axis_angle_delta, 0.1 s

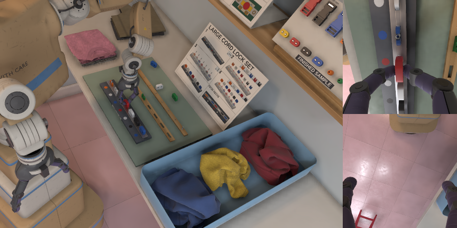R 388 -130 350, 0 0 -100, 0 100 0, 126, tips 0 -74 146, 0 74 147. L 160 425 65, -1 -4 -100, 34 94 -4, 5, tips 0 10 145, 0 -11 146. Base. Camera 812 -316 1153, -33 57 -75, 77 63 14

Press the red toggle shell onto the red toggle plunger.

right position: 0.0 0.0 0.0; rotation: 0.70 -0.69 -0.17 0.1
left position: 0.0 0.0 -1.1; rotation: 0.04 -0.99 0.10 0.1; gripper: 0.0; thumb: 0.0 -2.0 -1.0; index: 0.0 3.0 -1.8
base: 0.0 0.0 0.0
